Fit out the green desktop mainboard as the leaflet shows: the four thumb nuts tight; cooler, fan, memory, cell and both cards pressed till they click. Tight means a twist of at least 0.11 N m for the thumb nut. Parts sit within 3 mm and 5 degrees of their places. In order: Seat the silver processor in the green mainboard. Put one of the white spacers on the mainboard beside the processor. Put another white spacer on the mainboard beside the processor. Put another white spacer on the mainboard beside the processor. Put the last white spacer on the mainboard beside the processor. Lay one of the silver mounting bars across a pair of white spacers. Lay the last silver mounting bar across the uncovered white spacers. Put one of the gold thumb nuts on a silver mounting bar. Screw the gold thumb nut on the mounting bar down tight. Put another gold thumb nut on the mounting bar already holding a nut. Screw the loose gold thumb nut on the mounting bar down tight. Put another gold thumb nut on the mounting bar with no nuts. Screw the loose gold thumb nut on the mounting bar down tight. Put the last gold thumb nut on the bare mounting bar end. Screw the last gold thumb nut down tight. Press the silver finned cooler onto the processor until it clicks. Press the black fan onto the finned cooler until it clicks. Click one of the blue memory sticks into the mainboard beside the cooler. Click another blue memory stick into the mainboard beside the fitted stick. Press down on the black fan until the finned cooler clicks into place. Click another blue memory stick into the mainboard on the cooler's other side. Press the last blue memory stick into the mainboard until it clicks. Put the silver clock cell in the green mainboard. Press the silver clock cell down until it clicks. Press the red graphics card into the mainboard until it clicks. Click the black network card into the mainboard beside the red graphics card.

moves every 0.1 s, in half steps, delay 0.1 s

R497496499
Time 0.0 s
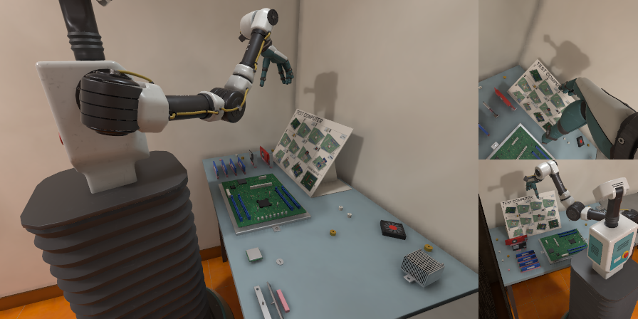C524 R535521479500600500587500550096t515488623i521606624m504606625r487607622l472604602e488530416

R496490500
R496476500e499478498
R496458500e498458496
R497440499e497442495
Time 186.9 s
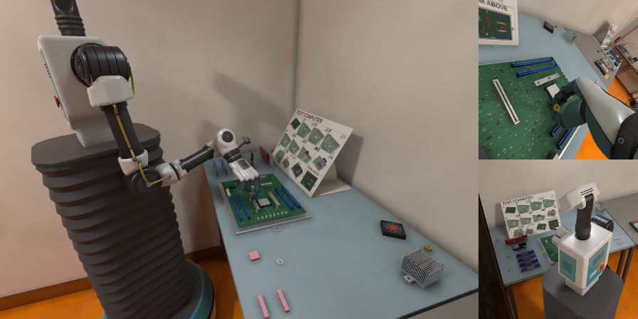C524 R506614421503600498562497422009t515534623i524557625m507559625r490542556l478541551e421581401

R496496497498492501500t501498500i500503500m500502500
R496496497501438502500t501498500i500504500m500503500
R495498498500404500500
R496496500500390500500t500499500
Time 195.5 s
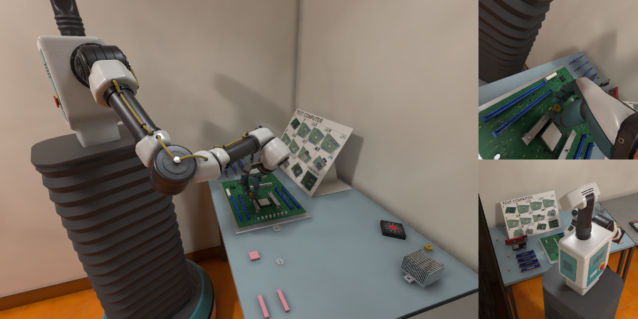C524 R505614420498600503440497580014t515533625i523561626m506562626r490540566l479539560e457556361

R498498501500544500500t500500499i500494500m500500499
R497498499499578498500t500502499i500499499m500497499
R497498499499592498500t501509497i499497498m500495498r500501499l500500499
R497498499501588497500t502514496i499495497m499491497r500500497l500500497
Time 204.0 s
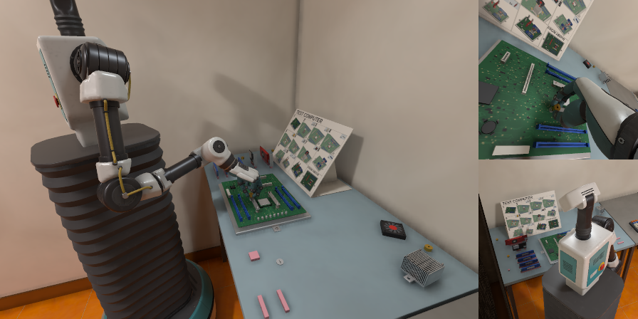C524 R505614421506600500600494495007t512536623i524556625m507560626r490543556l478542551e413578376

hold
Rt514524490i497488495
Rt509515495i498493497m499490496
Rt501503499i499499499m500498499
Rt499498500i500502500m500502500
Rt500496500i500504500m500504500
Rt502493500i500509500m500506500r500499501l500499501
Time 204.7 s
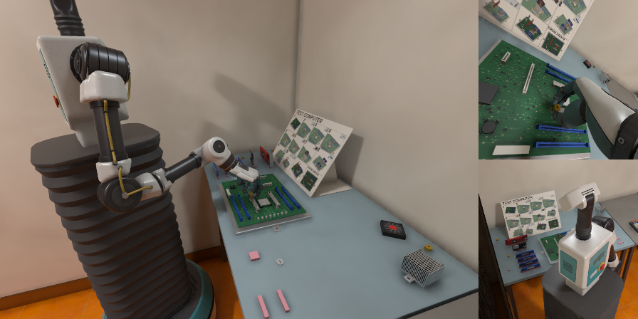C524 R505614422506600500600494495011t511534624i525557625m507563626r490543556l478542551e413578376

Rt503494500i499509500m499505499r500499502
Rt503497501m499501500r500498506l501498505
Ri499501500r500499504l500499503
Rm500498500l501499506
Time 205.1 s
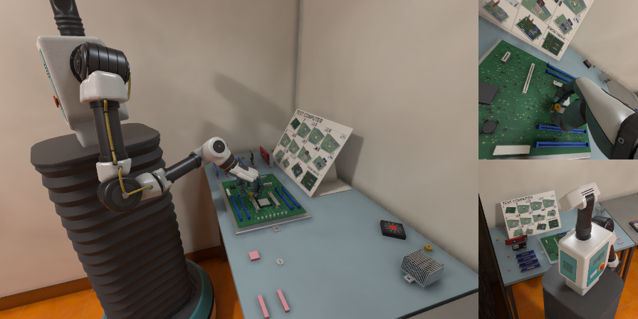C524 R505614421506600500600494495024t514528624i524567625m506567626r490541560l479540554e413578376

Rr500498503
Rr500498503l501499504
Rr500499503l500500502
Rl500500501
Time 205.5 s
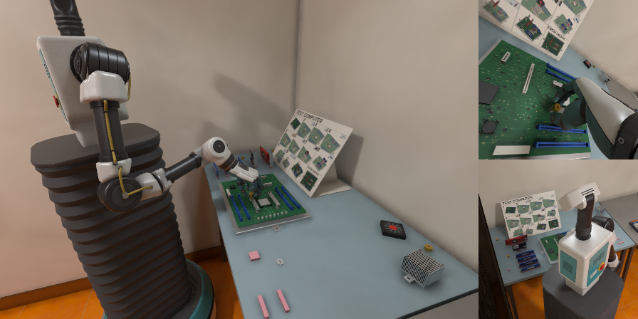C524 R505614422506600500600494495022t515528625i523565625m506566625r490539564l479539559e413578376

Rr500501501
Rr500501501
R498496501r500501501
R498482501
R500466500t500499500i500501500m500501500
R501450502
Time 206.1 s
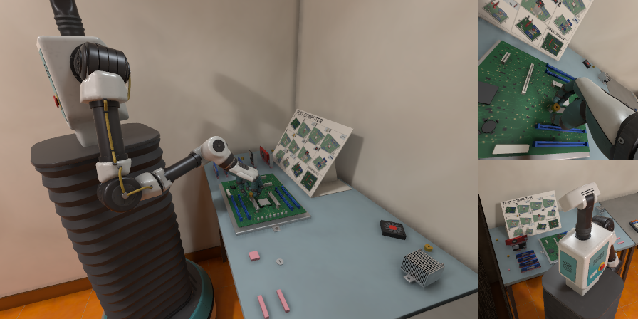C524 R505613421506600500600494495022t515528625i523565625m506566625r490540566l479539560e413578376

R499442503
R499456503
R499476503
hold
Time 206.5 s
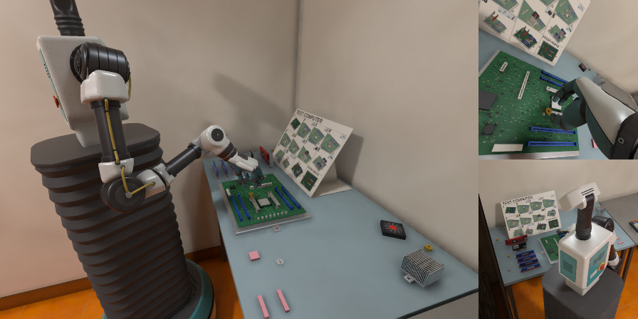C524 R505604421506600500600494495024t514527625i524566625m506567625r490540566l479539560e416577374

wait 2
B500500502
B501501511
B503503524
B504505539
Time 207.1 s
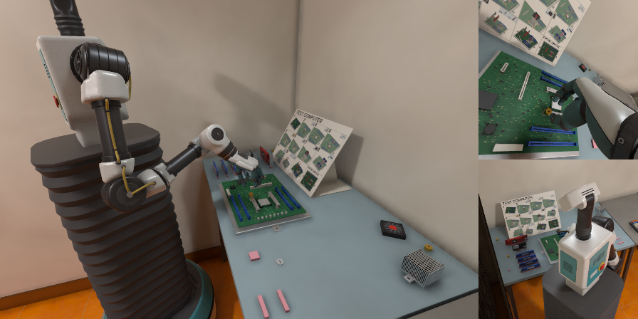C524 R505604423506600500600494496024t514527625i523566625m506567625r490540566l479539560e417577375

B505506552
B506507563
B507508571
B508509576
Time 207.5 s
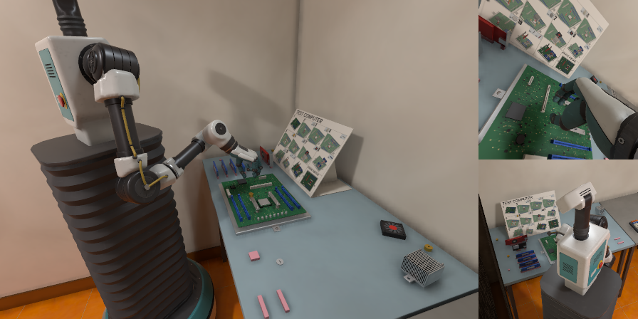C524 R505604443506600501599494510024t514527625i523566625m506567625r490540566l479539560e424577384

B508509578
R499498503 B508509577
B507509571
B507508563
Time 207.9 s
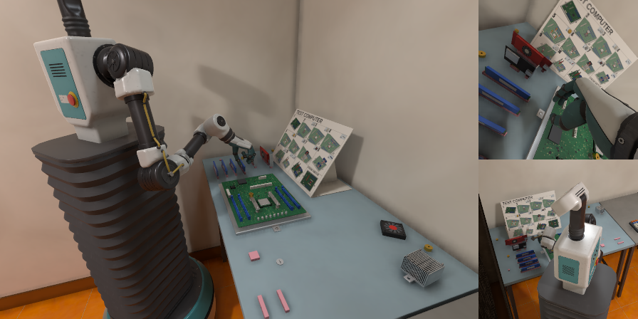C524 R500604475506600502595494531024t514527625i523566625m506567625r490540566l479539560e434577399

B506506554
B504504541
B502503527
B501502512
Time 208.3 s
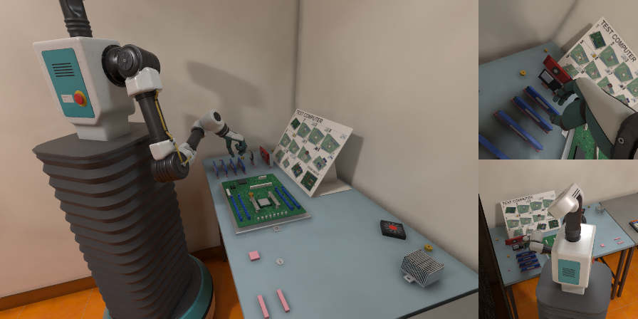C524 R492604497505600503589494545024t514527625i523566625m506567625r490540566l479539560e439577412

hold
hold
hold
hold
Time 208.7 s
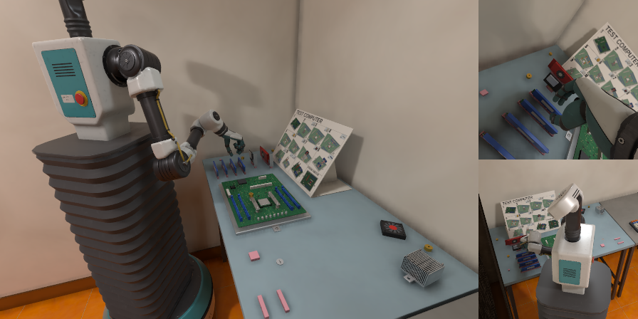C524 R490604499505600503588494547024t514527625i523566625m506567625r490540566l479539560e439577413

hold
R505500524500480500500
R512502548500460500500
R519502567498446501500
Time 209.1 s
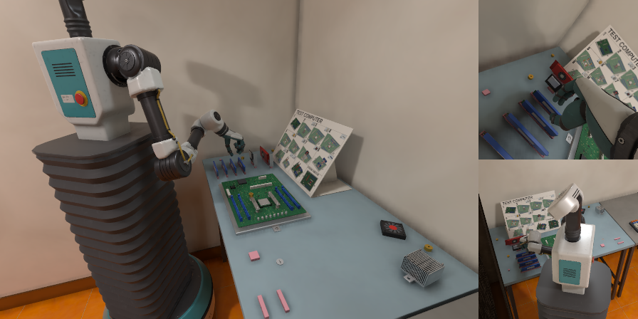C524 R491604502505600503584494554024t514527625i523566625m506567625r490540566l479539560e440577413

R519502573498442501500
R520502575498438501500
R520504575500438500500
R518508571500440500500
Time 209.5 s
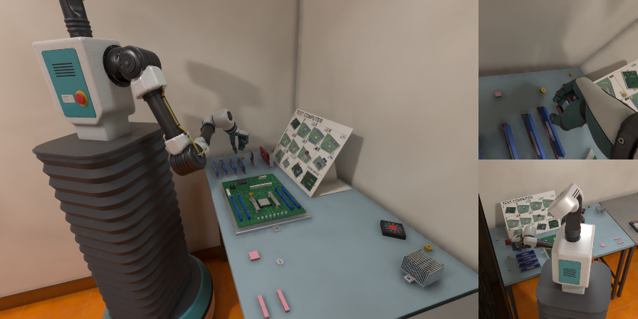C524 R495605515503600503557496582024t514527625i523566625m506567625r490540566l479539560e452575419

R517512572500440500500
R517524567501438502500
R515534559499440503500
R509540538501452502500
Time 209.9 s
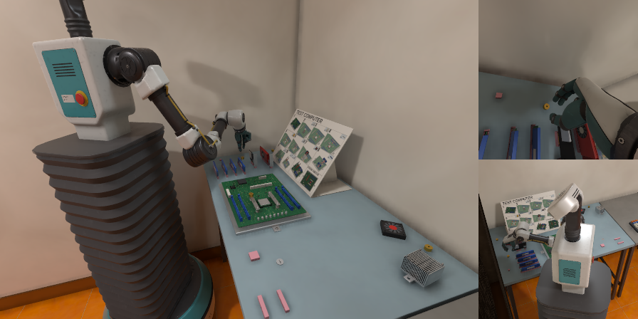C524 R499609529501600503519497598024t514527625i523566625m506567625r490540566l479539560e461572430

R502538519500468500500
R499524503502484499500
R498508501
hold
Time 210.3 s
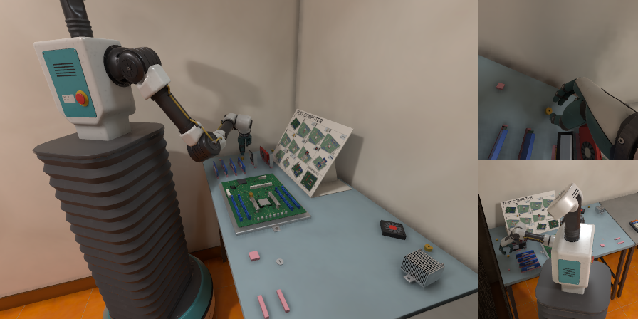C524 R500616532500600504500496600024t514527625i523566625m506567625r490540566l479539560e463571437

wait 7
R497496499
hold
hold
R497496499
hold
hold
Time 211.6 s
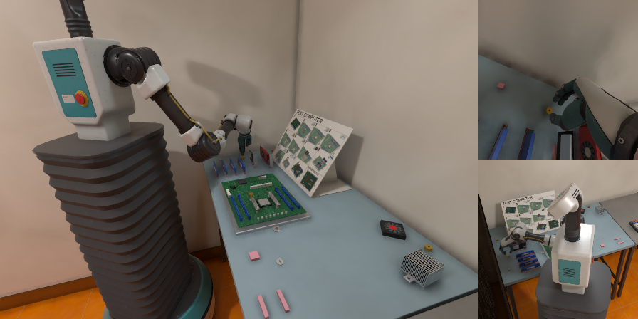C524 R500616532500600504500496600024t514527625i523566625m506567625r490540566l479539560e463571436

R497512499
R496526500
R496534500
R496526502
R498520501
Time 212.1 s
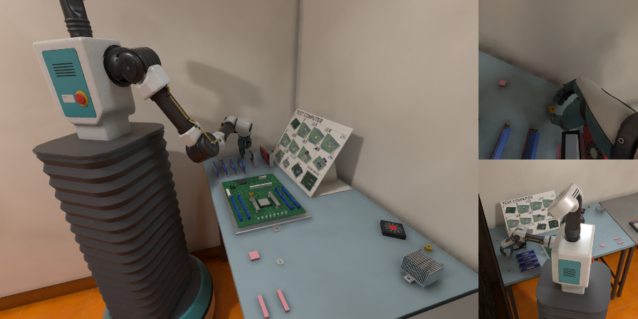C524 R499620532500600504500496600024t514527625i523566625m506567625r490540566l479539560e462572437

R498514501
hold
hold
Rt501500500
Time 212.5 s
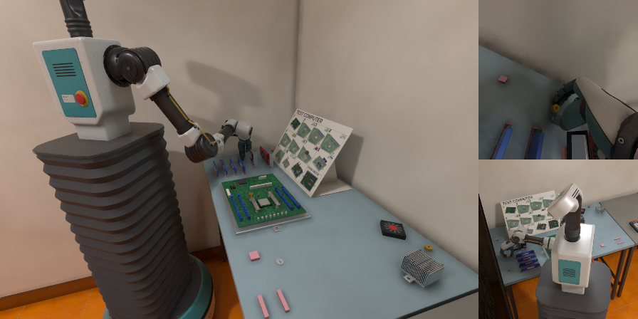C524 R500624532500600504500496600024t514527625i523566625m506567625r490540566l479539560e461572438

Rt501506500i500495500m500495500
hold
Rt500506500i500495500m500495500
Rt500505500i500495500m500494500
Rt500505500i500495500
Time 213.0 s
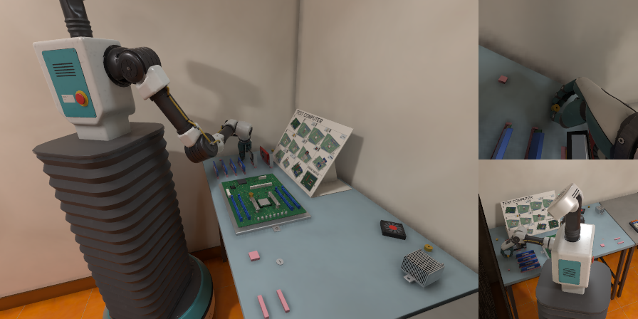C524 R500624532500600504500496600014t515533625i524562625m506562626r490540566l479539560e461572438

Rt500500499i500495500m500500499
Rt500505498i500498499m500497498
Rt501512496i499497498m500494497r500500499l500500498
Rt501515496i499496498m499493498r500500497
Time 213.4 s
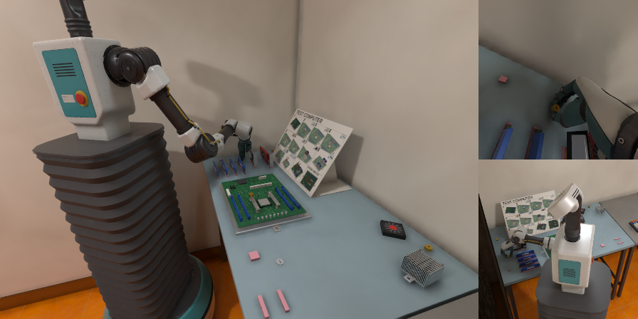C524 R499624532500600504500496600011t515533625i524558626m506560625r490540566l479539560e461572438

Rt501513496l501500497
Rr500500497
Rt501511497i499494498r500500497l501501498
Rr500500497l500500498
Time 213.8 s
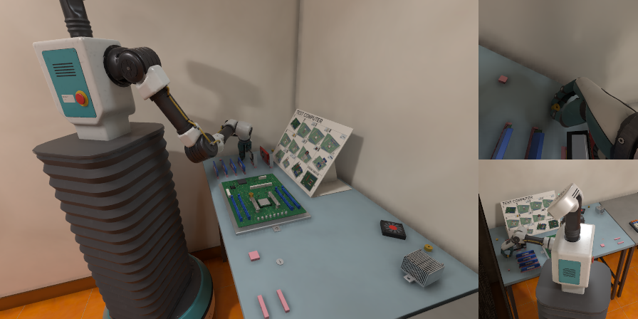C524 R499624532500600504500496600009t515536624i524559625m506559626r490540563l479539557e461572438

hold
Rr500500497l500500498
R499494498
R499484498r500501498l500501498
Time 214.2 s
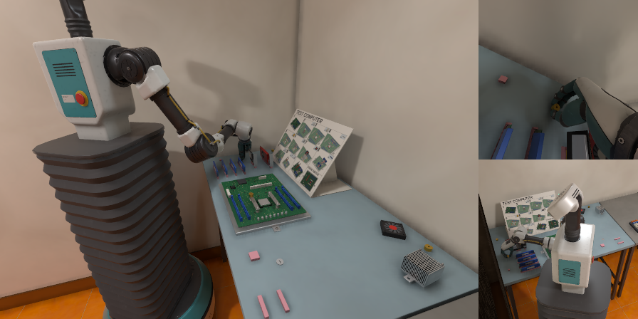C524 R499624532500600504500496600009t515535625i524559625m506559626r491540560l479540554e461572438

R499468498
R498446501
R498428501t500511496r499501499l500501499
R498412501
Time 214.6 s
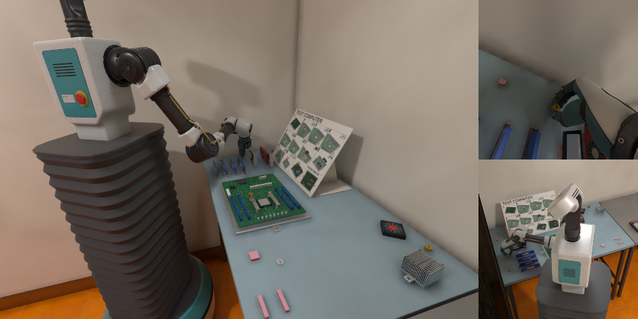C524 R500619532500600504500496600009t515535625i524559625m506559626r491541558l479541552e462571437

R498404501
R498410501r500501499l500501499
R497428499t501512497i498494498m500493497
R497456499498500501500t501511497m500494497r500501499
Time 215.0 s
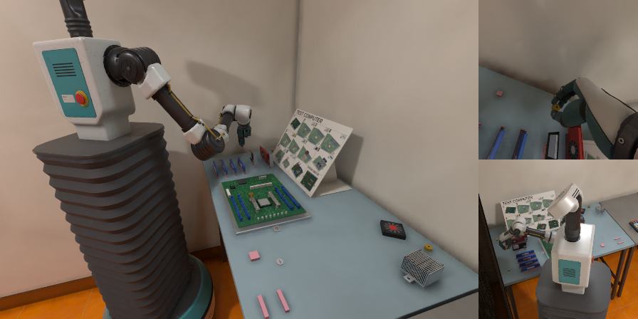C524 R500602532500600504500496600009t515535624i524559625m506559626r490542557l478542551e468568435

hold
hold
hold
hold
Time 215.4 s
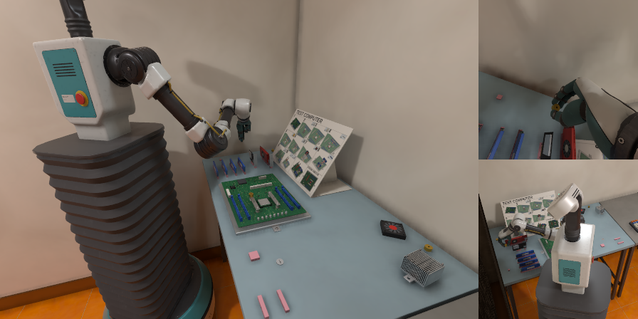C524 R500597532500600503500497600009t515535625i523559625m506559625r490543556l478542551e470566435

B498499497
B494498487
B487495473
B480493458
B473490445
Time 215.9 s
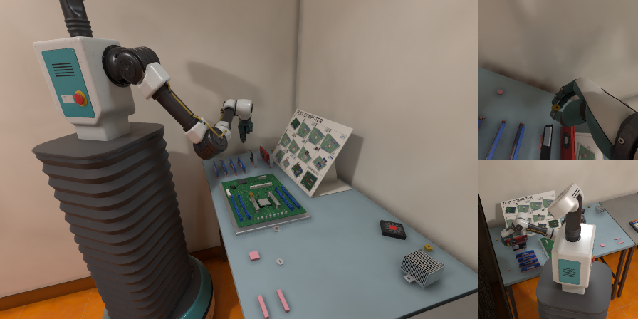C524 R503597526500600503503497600009t515535625i523559625m506559625r490543556l478542551e470566429

B468489435
B464488427
B462487422
B462487421
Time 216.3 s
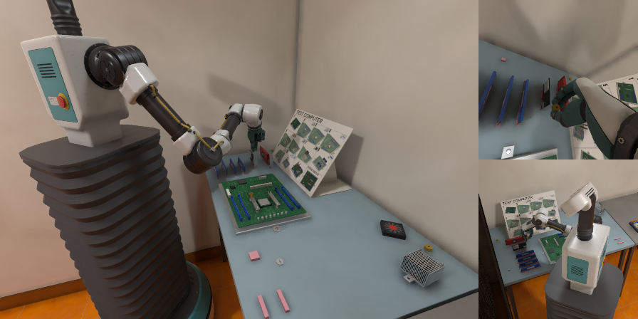C524 R515597489500600503521497598009t515535625i523559625m506559625r490543556l478542551e466566399

B463488424
B465489428
B469490437
B475491448
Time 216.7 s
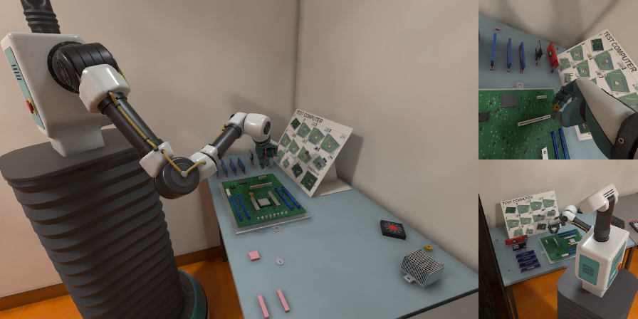C524 R520597442501600503542497591009t515535625i523559625m506559625r490543556l478542551e453566366

B481493460
B488495475
B495498489
hold
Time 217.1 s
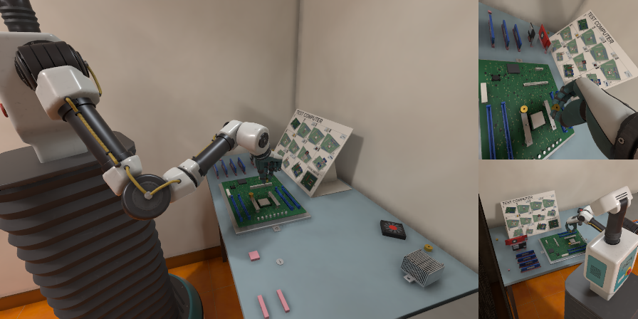C524 R519597416502600503552496585009t515535625i523559625m506559625r490543556l478542551e443566349

Rt500511496m501495498
hold
hold
hold
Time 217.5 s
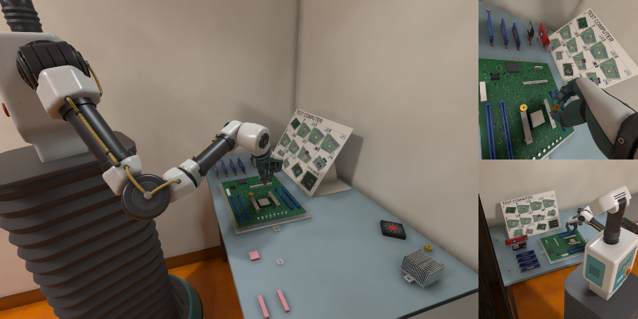C524 R519597416501600503553497585009t515535624i523559625m507559625r490543556l478542551e443566348

R489504487500496500500
R479516475500492500500
R469526459500490500500
R466532452500488500500
